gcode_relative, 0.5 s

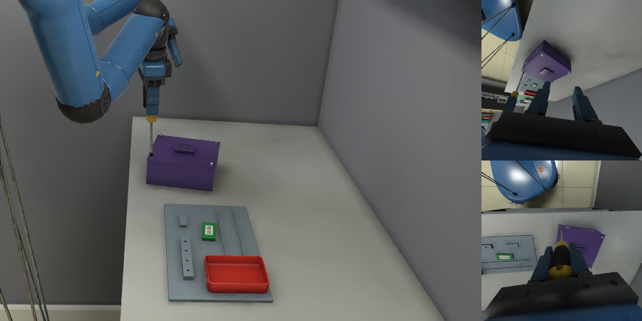R 435 107 215, 8 7 -99, 23 97 9, 31. L 586 331 250, 13 -59 -80, 99 8 11, 44. Base. Camera -184 -1237 735, 51 76 -40, 85 -51 11

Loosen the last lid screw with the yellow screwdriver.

T1 G91 G1 X0.6 Y-3.4 Z0.0 A-5.1 B-1.4 C48.7 S0.0
